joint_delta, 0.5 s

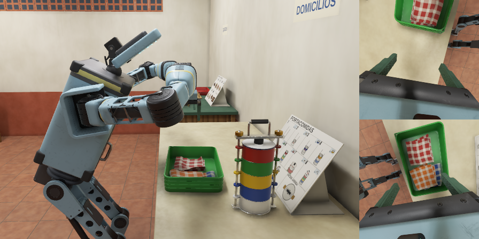R joints 125 42 -75 119 105 -92 -5, 417 -123 277, 6 21 -98, 99 -10 3, 110. L joints 141 58 -102 120 106 -77 -35, 444 214 241, 12 -23 -97, -98 11 -15, 110. Torso joints 413. Base. Camera 298 -1305 580, 8 96 -25, 100 -8 0

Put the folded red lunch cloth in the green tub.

done
